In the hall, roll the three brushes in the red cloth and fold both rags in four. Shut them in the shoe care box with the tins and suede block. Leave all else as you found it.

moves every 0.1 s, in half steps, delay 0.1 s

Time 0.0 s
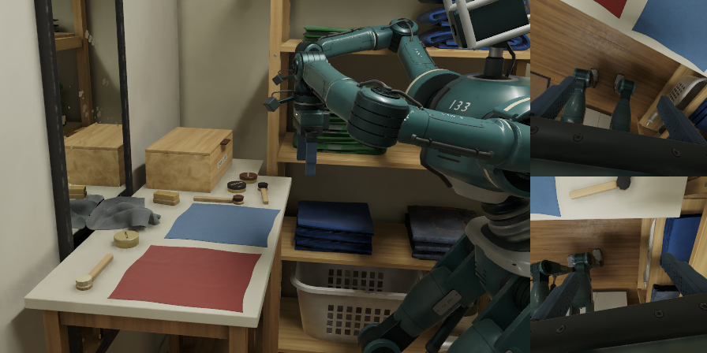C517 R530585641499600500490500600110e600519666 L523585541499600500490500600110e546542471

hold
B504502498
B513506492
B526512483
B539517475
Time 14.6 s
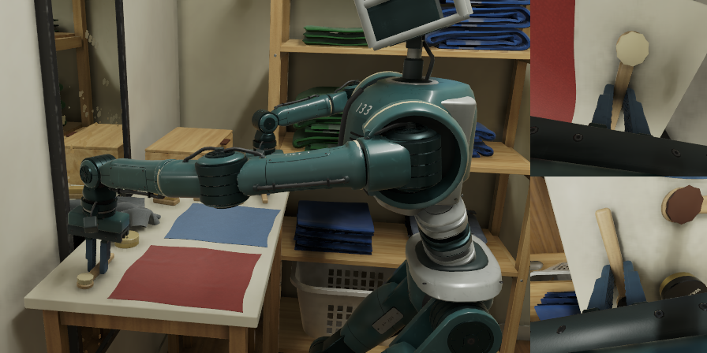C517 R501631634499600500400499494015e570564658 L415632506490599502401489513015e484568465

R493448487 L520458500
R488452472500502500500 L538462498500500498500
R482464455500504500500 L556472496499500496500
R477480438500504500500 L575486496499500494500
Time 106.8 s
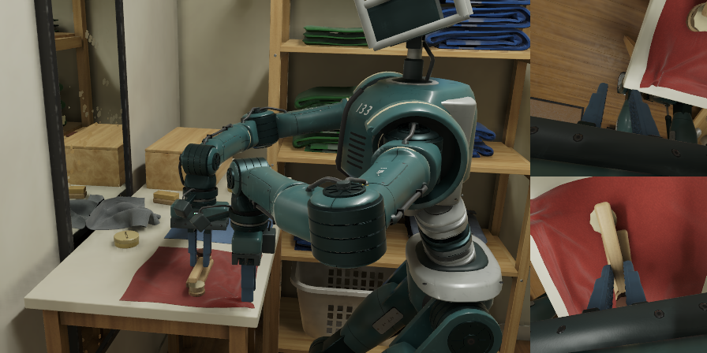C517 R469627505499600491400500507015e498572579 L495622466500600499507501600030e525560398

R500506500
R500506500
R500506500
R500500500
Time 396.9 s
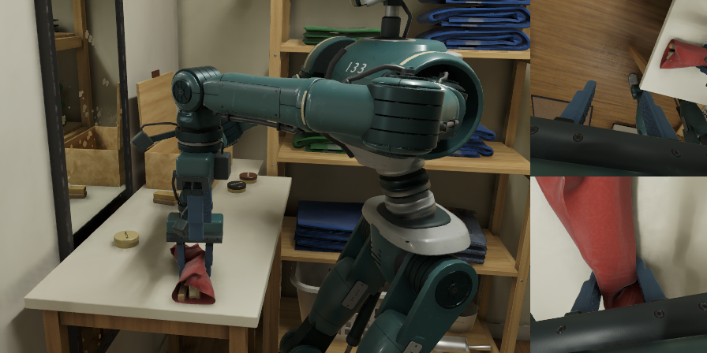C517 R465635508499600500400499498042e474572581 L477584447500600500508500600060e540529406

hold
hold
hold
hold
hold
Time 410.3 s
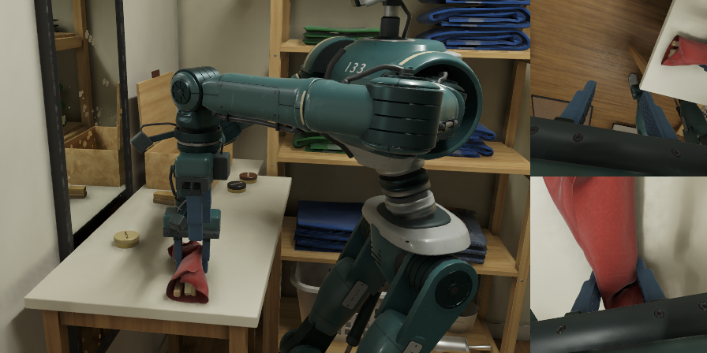C517 R464632508498600500400498499042e474571581 L477584447500600500508500600060e540529406

hold
R522496495
hold
hold
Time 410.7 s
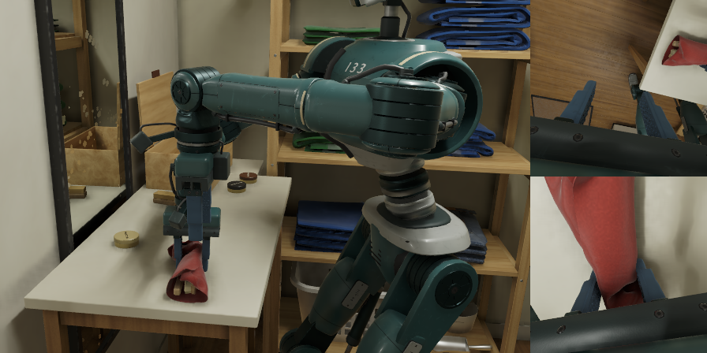C517 R464631508498600501400498499042e474571581 L477584447500600500508500600060e540529406

hold
hold
hold
hold
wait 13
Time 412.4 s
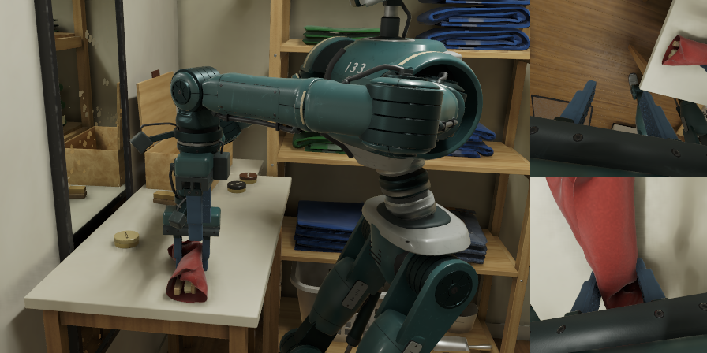C517 R464631508498600501400498499042e474571581 L477584447500600500508500600060e540529406

hold
hold
hold
hold
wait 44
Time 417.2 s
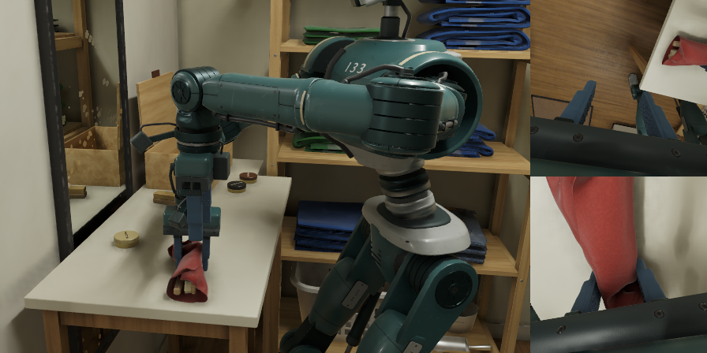C517 R464631508498600501400498499042e474571581 L477584447500600500508500600060e540529406

hold
hold
hold
hold
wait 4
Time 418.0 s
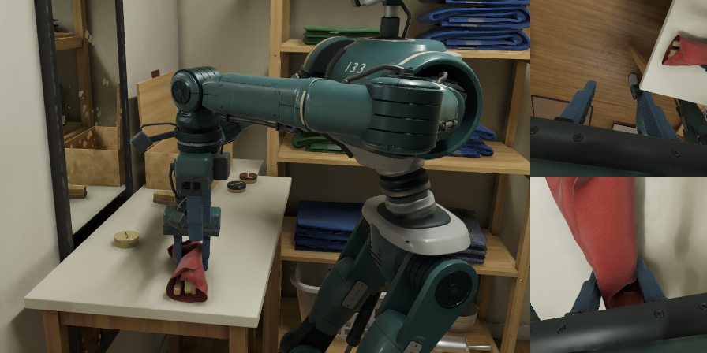C517 R464631508498600501400498499042e474571581 L477584447500600500508500600060e540529406

R521498493
R521496493
R521492493
R521490493
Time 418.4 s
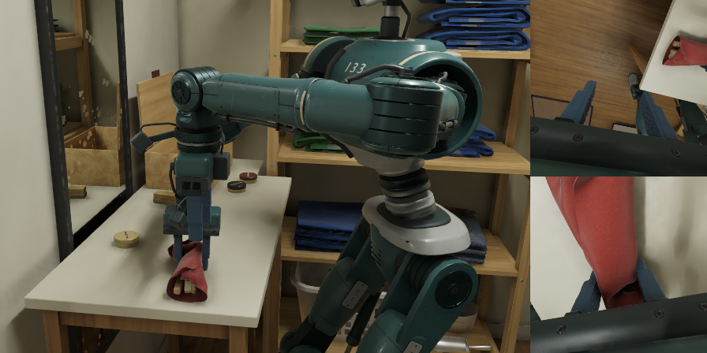C517 R464630508498600501400498499042e474570581 L477584447500600500508500600060e540529406

R521488493
R522486495
R520486496
R520486496
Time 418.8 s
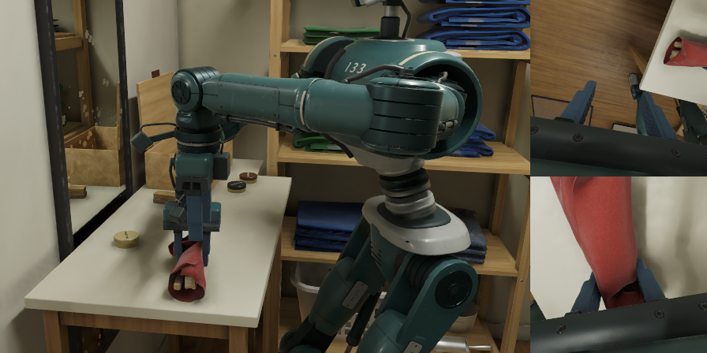C517 R464628508498600500400498499042e473569582 L477584447500600500508500600060e540529406

R519486494
R521486493
R521486493
R520486496
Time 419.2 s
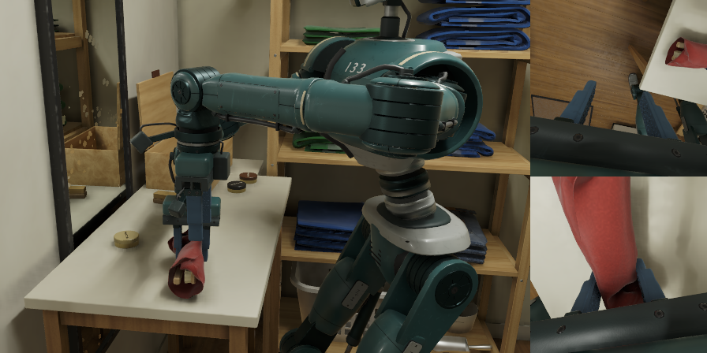C517 R464625508498600500400498499042e473568582 L477584447500600500508500600060e540529406

R520488496
R520488496
R519490494
hold
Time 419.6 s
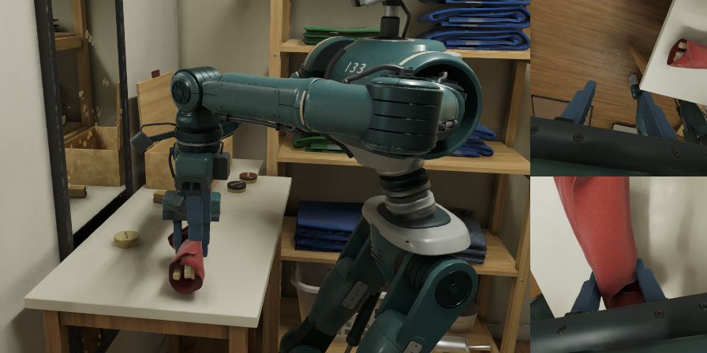C517 R464623508498600500400498499042e472567582 L477584447500600500508500600060e540529406

R521498493
hold
hold
hold
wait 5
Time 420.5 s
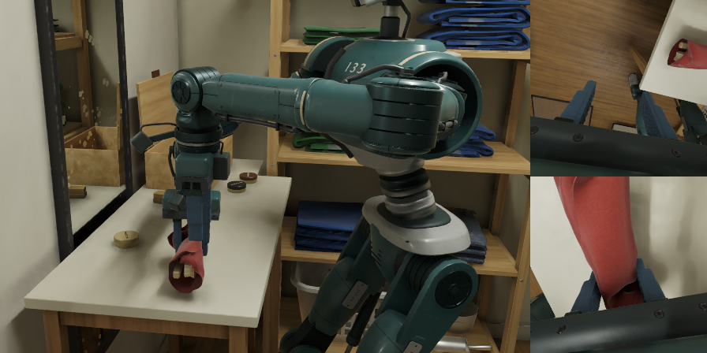C517 R464622508498600500400498499042e472567582 L477584447500600500508500600060e540529406

hold
hold
hold
hold
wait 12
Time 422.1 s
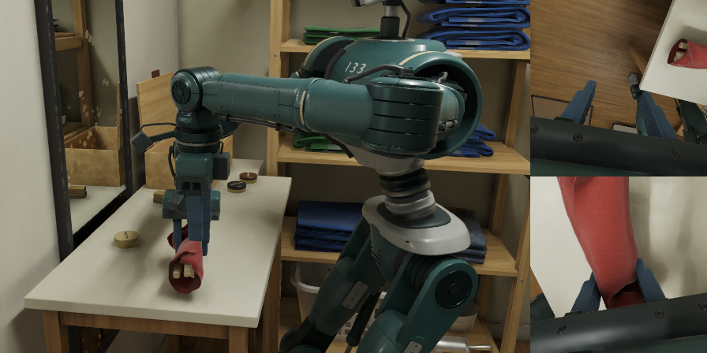C517 R464622508498600500400498499042e472567582 L477584447500600500508500600060e540529406

hold
hold
hold
hold
hold
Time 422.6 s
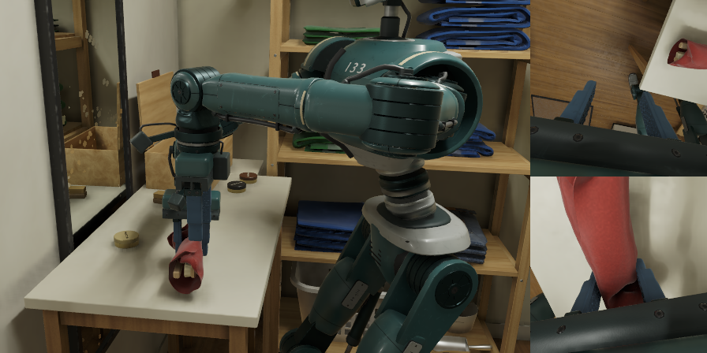C517 R464622508498600500400498499042e472567582 L477584447500600500508500600060e540529406

hold
hold
hold
hold
hold
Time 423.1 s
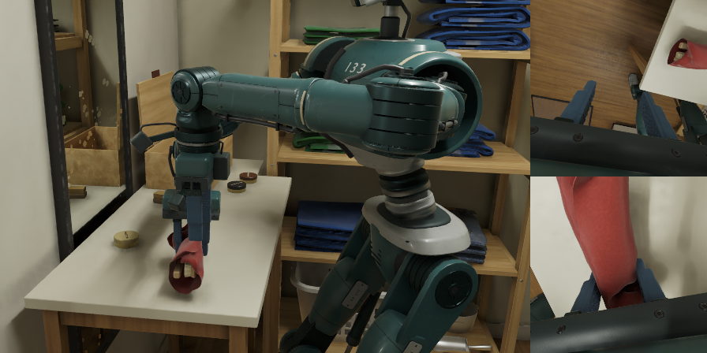C517 R464622508498600500400498499042e472567582 L477584447500600500508500600060e540529406

hold
hold
hold
hold
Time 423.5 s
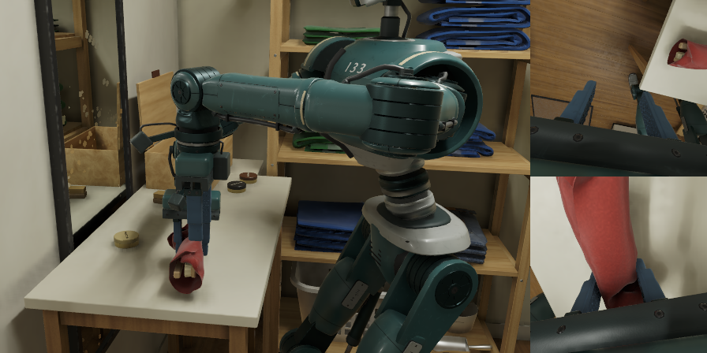C517 R464622508498600500400498499042e472567582 L477584447500600500508500600060e540529406

hold
hold
hold
hold
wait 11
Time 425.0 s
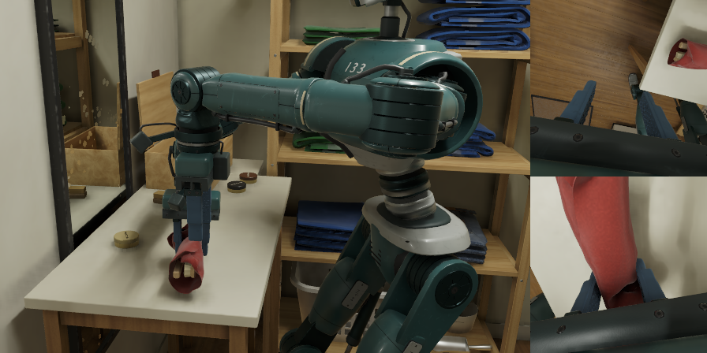C517 R464622508498600500400499499042e472567582 L477584447500600500508500600060e540529406

hold
hold
hold
hold
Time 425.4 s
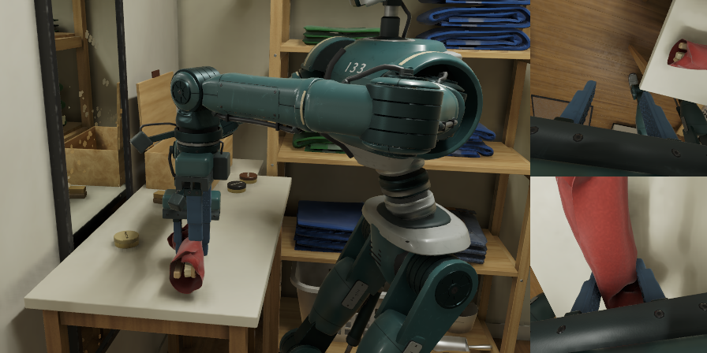C517 R464622508498600500400498499042e472567582 L477584447500600500508500600060e540529406

hold
hold
hold
hold
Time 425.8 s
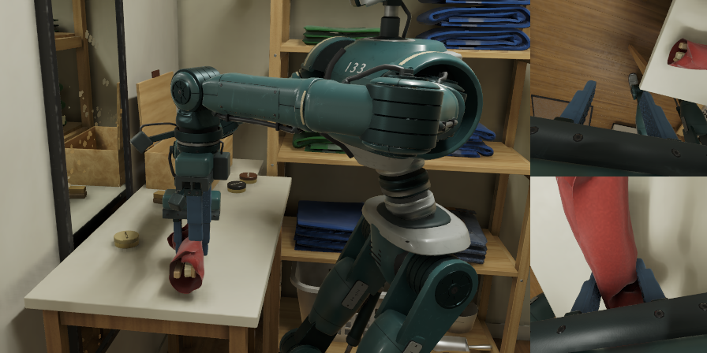C517 R464622508498600500400498499042e472567582 L477584447500600500508500600060e540529406

hold
hold
hold
hold
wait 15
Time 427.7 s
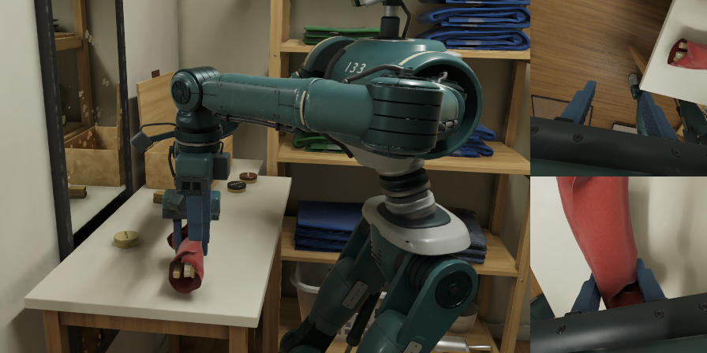C517 R464622508498600500400498499042e472567582 L477584447500600500508500600060e540529406

hold
hold
hold
hold
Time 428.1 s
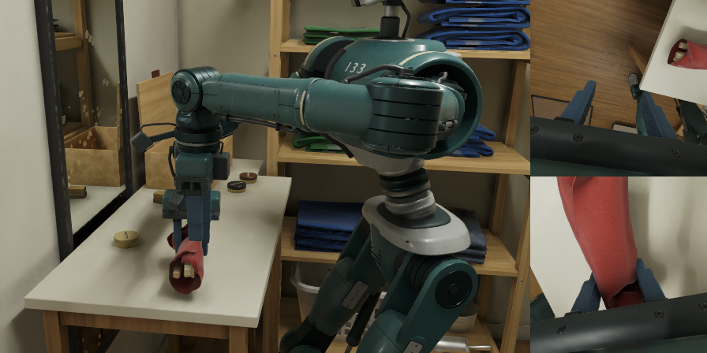C517 R464622508498600500400498499042e472567582 L477584447500600500508500600060e540529406

hold
R518494500
R517488505
R515482511
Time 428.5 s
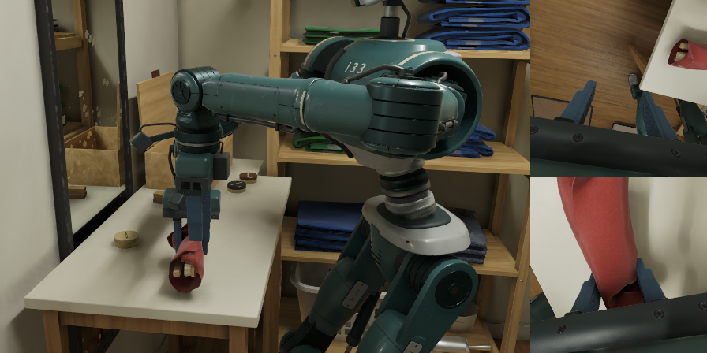C517 R464621509498600500400498499042e472567583 L477584447500600500508500600060e540529406

R512476518499496494500
R509466525
R507458531499496494500
R506452538499498496500
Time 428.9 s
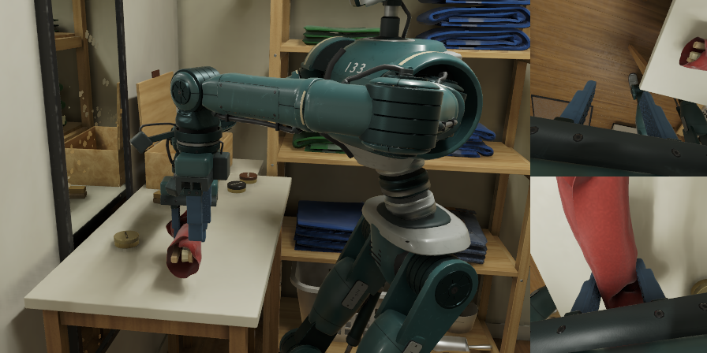C517 R462615515499600500400499500042e471564588 L477584447500600500508500600060e540529406

R504450546
R503452551501498496500
R501456553
R502462557499498496500e501476555
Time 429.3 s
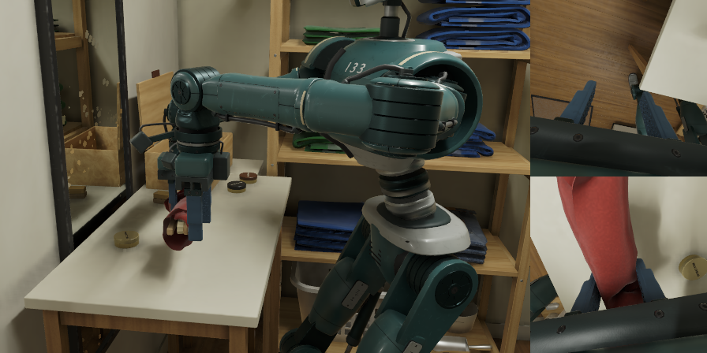C517 R459605525499600500400499502042e470559598 L477584447500600500508500600060e540529406

R503468561
R502474565499496496500
R500480567502498498500
R500482567
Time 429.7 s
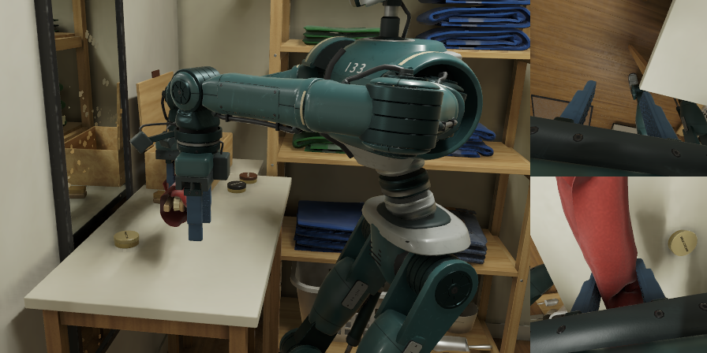C517 R456599539499600499400499504042e472556611 L477584447500600500508500600060e540529406

R500482569500498498500
R501484571
R501484571502498498500
R498484570502498498500
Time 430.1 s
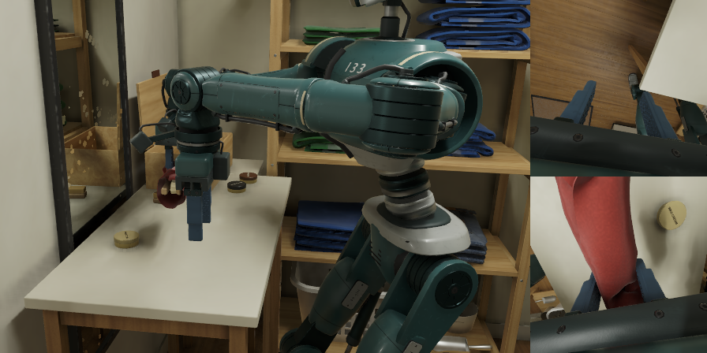C517 R453596554498600499400498506042e477553624 L477584447500600500508500600060e540529406

R498484570502498498500
R501484571500498498500
R501484571500498498500
R498486570500498498500
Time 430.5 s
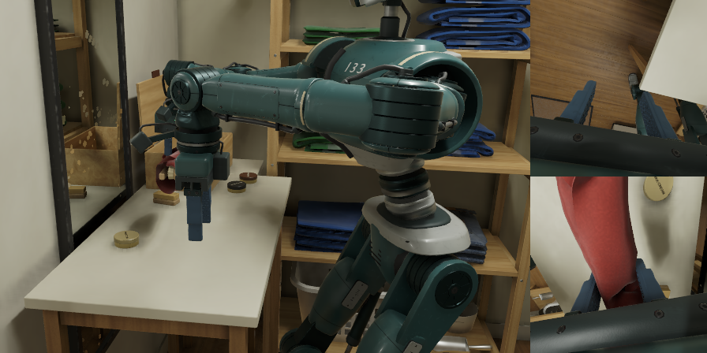C517 R450592570496600499400496509042e484551636 L477584447500600500508500600060e540529406

R498488570502498498500
R501488571502498498500
R501490571502498498500
R499494572502498498500
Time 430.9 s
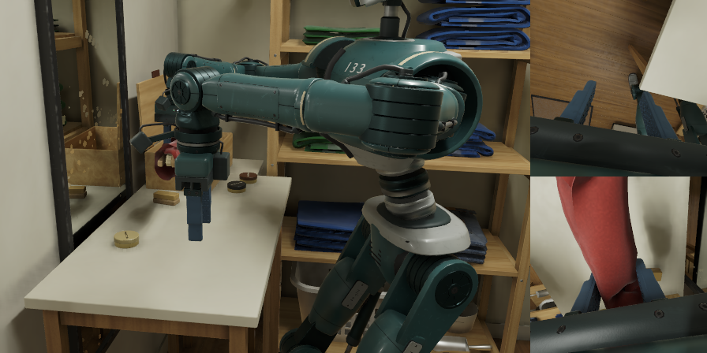C517 R447589585495600500401495511042e492548645 L477584447500600500508500600060e540529406

R500496567500498498500
R505496542
R512498516
hold
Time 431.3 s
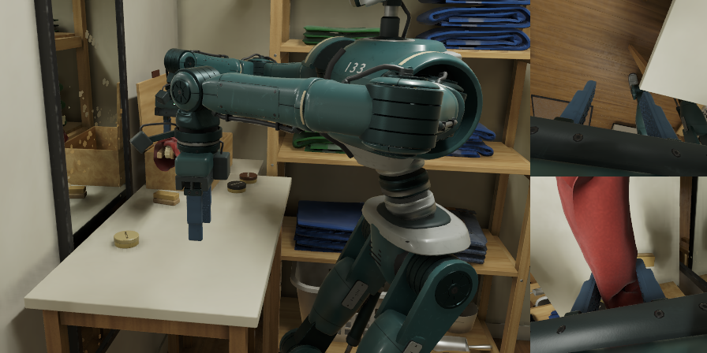C517 R445589595494600500401495512042e497547649 L477584447500600500508500600060e540529406

hold
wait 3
R513500501
R508500527502498498500
R503500554
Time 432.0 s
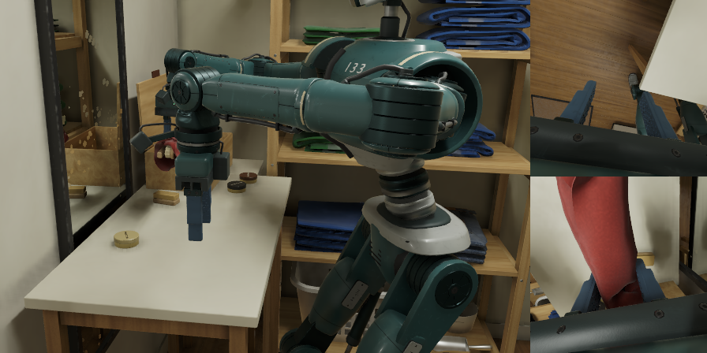C517 R445589595494600500401494512042e498546650 L477584447500600500508500600060e540529406

R501500571500498498500
R499500574500498498500
R499500574500500498500
R499500572
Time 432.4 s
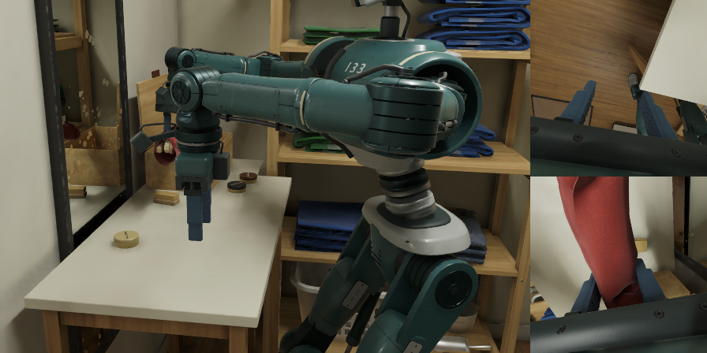C517 R442589610493600500401493514042e505544655 L477584447500600500508500600060e540529406

R499500574502498498500
R499500574502498498500
R501500573500500498500
R501500573
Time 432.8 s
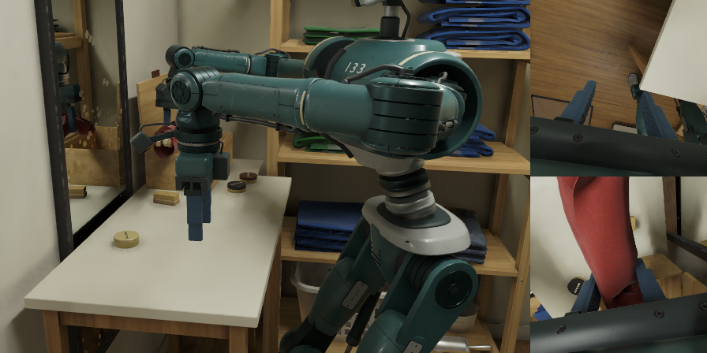C517 R439588626493600501401493516042e510543658 L477584447500600500508500600060e540529406

R501500573502500498500
R501500573
R504500575
R506502576499498496500
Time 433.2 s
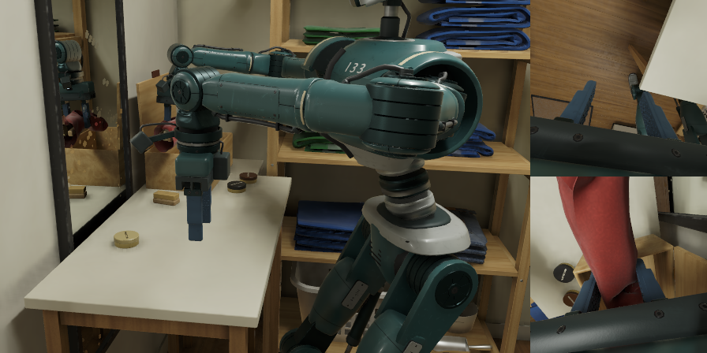C517 R437588641492600501402492517042e513542659 L477584447500600500508500600060e540529406

R508502576
R508502578
R508502578502498498500
R508504576
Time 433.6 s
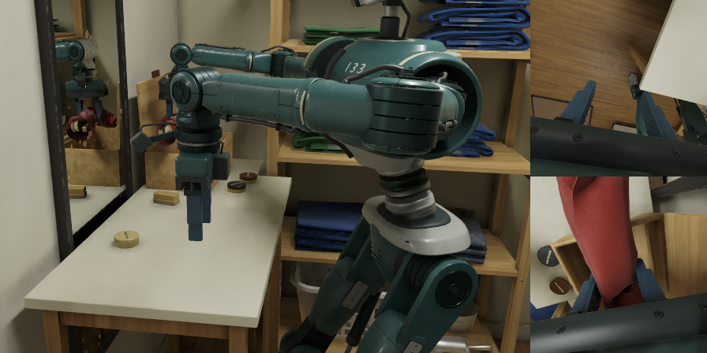C517 R436589657492600500402492518042e514541660 L477584447500600500508500600060e540529406

R508502576
R510502576500498498500
R509502572e491498498
R509502563e485496497
